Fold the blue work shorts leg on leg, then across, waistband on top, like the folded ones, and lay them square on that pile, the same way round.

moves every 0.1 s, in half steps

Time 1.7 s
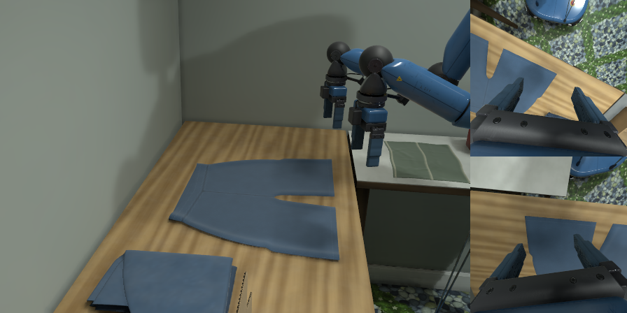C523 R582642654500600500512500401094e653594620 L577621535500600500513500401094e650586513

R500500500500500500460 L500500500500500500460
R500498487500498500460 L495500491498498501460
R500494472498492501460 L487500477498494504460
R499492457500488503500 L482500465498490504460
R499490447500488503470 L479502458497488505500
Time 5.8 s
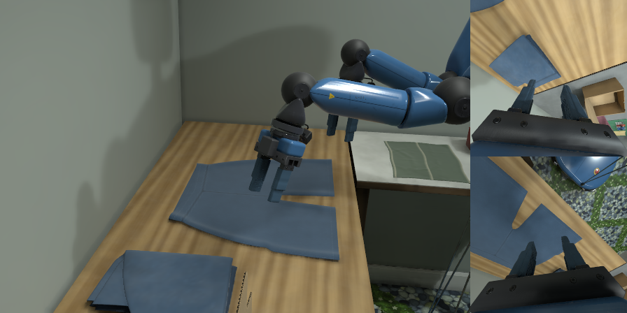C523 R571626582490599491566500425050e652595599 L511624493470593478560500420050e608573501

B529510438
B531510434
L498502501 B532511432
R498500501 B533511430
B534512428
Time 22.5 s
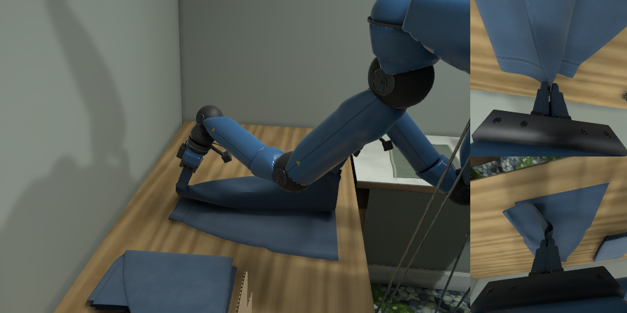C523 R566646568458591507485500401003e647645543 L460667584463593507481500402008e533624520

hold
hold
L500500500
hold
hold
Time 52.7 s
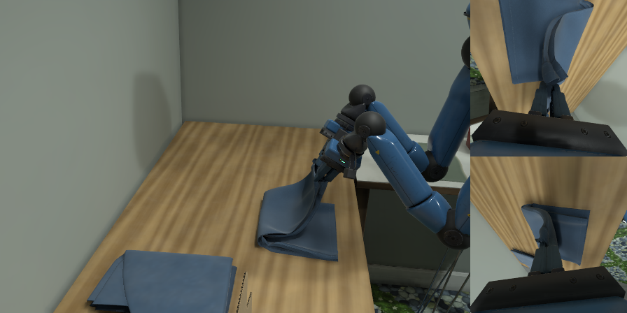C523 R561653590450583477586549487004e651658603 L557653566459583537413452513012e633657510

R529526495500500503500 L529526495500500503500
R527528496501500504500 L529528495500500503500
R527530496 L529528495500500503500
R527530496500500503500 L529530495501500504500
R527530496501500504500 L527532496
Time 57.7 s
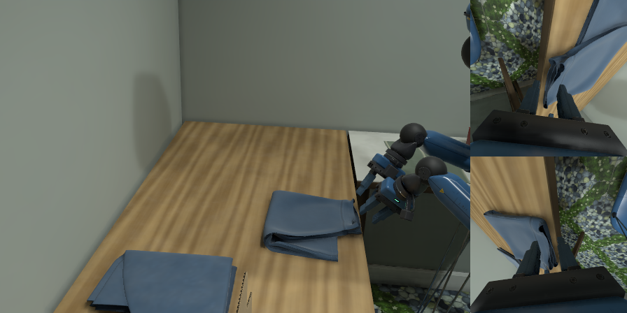C523 R596677585441578478581558488035e706653606 L592677560450578538419443512035e668658478

R500474500e503472500 L500474500e502472499
R500462500e502460499 L500462500e502460499
R500460500e503458500 L500460500e502458499
R500466500e503464500 L501466502e502464499
R500482500e501480502 L501482502e502480499
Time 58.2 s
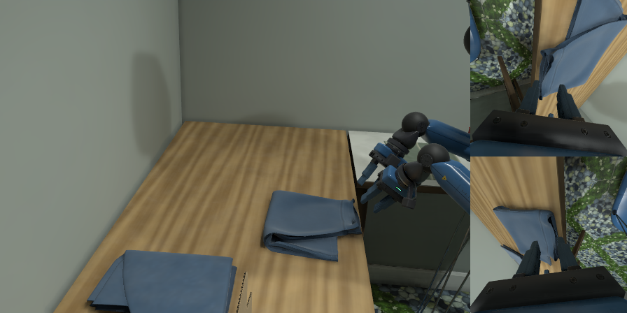C523 R596667585441578478581558488035e707644606 L592667560450578539419443512035e668648478

L500494500
hold
hold
hold
R496496501500500500525 L495498497502494499525
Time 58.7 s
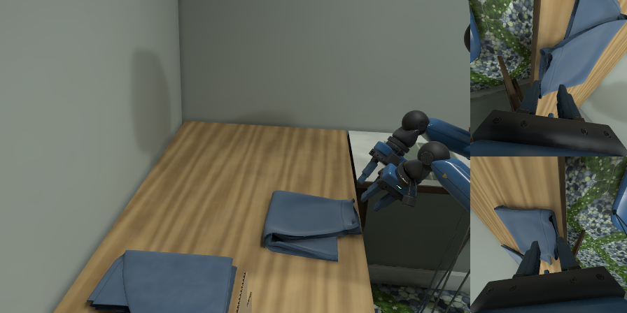C523 R596667585441578478581557488035e706643606 L592667560450578538419443511035e668648478

R491496505499500498500 L488496492505488496500
R488496504 L485496491505484496500
R485496504500500497500 L482496491503484495500
R485496504 L482496491505482493500
R485496504500502497500 L482494491506480495500
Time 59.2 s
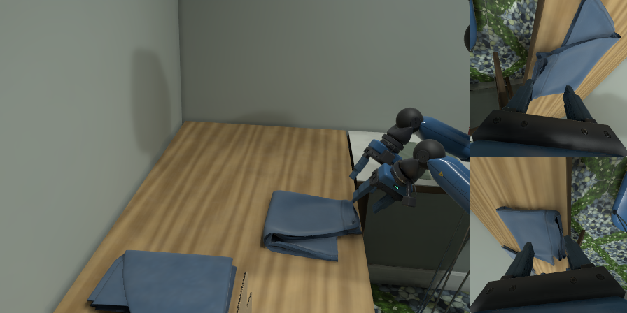C523 R592666586443579477582556488060e702645605 L588666558449579534416447496060e667648481

R485496504499502496500 L481494489506480495500
R484496505 L480494488505478493500
R482496507499500496500 L480496488505476493500
R481496505 L478494489507476492500
R481496505500500497500 L478494489507476492500
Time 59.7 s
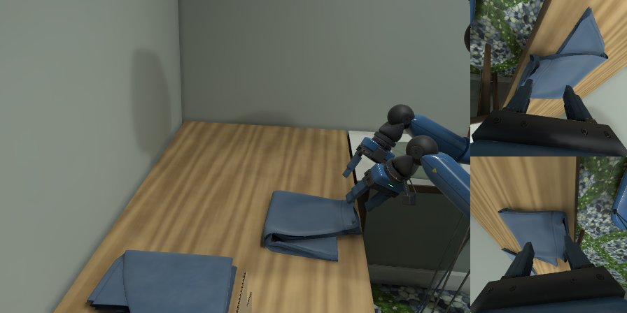C523 R588665587445581477584553487060e694648603 L582664555447580528415452476060e664649485

R481496505499500496500 L478494489507476492500
R481496505499500496500 L477496488507474492500
R479496506499500496500 L476496486507472492500
R478496505499500496500 L474496487507472492500
R477498506499500496500 L476496489507472492500
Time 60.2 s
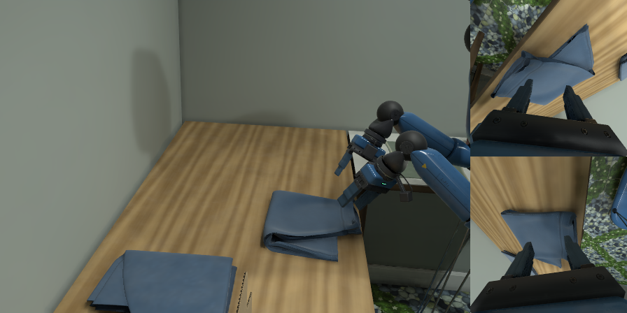C523 R582664589449583476586549487060e685649602 L575663551447583519422462450060e659650491

R477498506499500496500 L476496489509472492500
R478496505499500496500 L476496489508470491500
R478496505501500494500 L476496489508470491500
R477498506 L474496490508470491500
R475498504499500496500 L473498489508468491500
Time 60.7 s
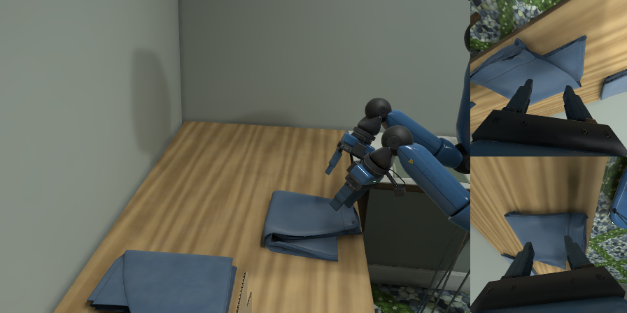C523 R575664590453585476588545487060e675650602 L568662548450586511437473427060e653650497

R475498504499500496500 L474498490508468491500
R475498504499500496500 L474498490508468491500
R475498504499500496500 L474498490508468491500
R475498504501500494500 L472498491508468491500
R475498504501500494500 L474498493510468490500
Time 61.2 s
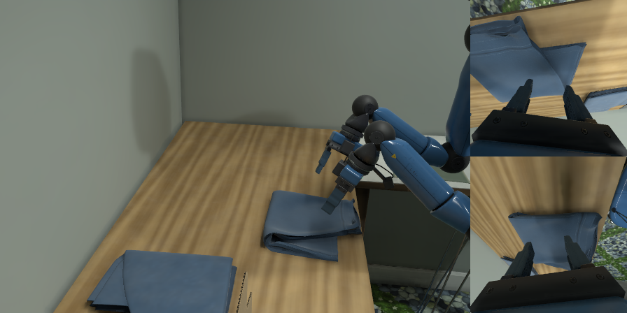C523 R568663592457587476590541486060e665650603 L561662546456590504461485409060e644650503

R475500504499500496500 L475500494510468490500
R474500503499500496500 L474500493508468491500
R474500503499500493500 L475500494507468492500
R477500503499500493500 L473500496506466495500
R477500503499502493500 L472500494505466496500
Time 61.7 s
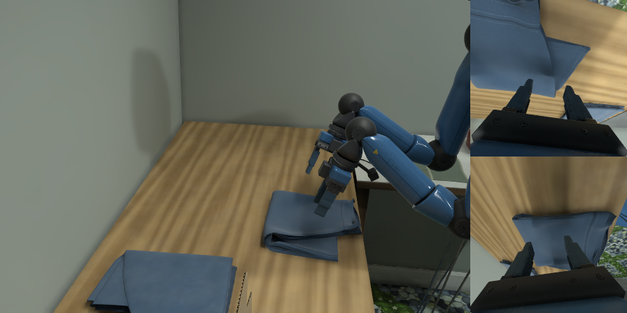C523 R561663593462589475592535486060e655649603 L553662544463593498491494401060e635648508

R476500502498502491500 L474500493503466497500
R476500502500500490500 L473500496503466497500
R475502504500500490500 L473500496504466499500
R477502503499500493500 L475502494504466499500
R476502502499500493500 L476502496503466497500
